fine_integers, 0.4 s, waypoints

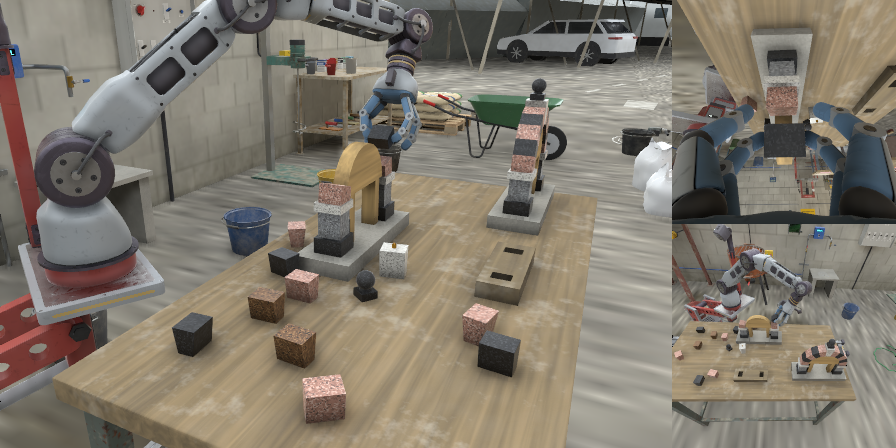R 886 -156 197, -45 -26 -86, 50 -87 0, 66, tips 18 -41 146, 18 41 146, -18 28 146, -18 -27 145. Base. Camera 175 -1028 423, 52 78 -35, 83 -56 0
88555,-15560,19679,28052,7455,-7777,6553,1819,-4091,14631,1842,4062,14634,-1842,2837,14568,-1842,-2745,14545,0,0,0

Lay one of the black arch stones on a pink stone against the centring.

88268,-15529,19013,28073,7473,-7781,6584,1819,-4064,14668,1842,4025,14639,-1842,1163,14083,-1842,-1103,14060,15,7,2
